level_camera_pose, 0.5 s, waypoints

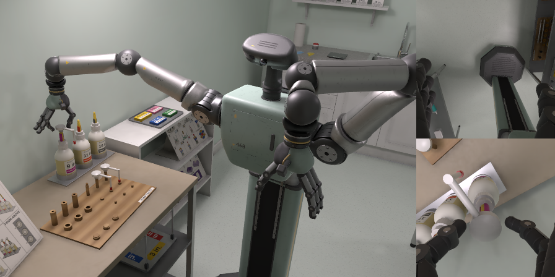R -597 683 1453, -2 100 -3, -79 -4 -61, 49, tips 0 -34 145, 23 94 137, 0 32 146, -23 92 138. L 218 520 758, 0 100 0, -83 0 56, 126, tips 0 76 145, 23 -74 147, 0 -74 147, -23 -74 147. Base. Camera 940, 2 44 90, 100 -5 0
R351671613498600497421496439049t500500500i500500500m500500500r500500500 L554630440500600500417500556126t500500500i500500500m500500500r500500500 B500500500

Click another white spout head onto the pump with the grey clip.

R352664613497600497421496439050t500499500i500509493m500501500r500506495
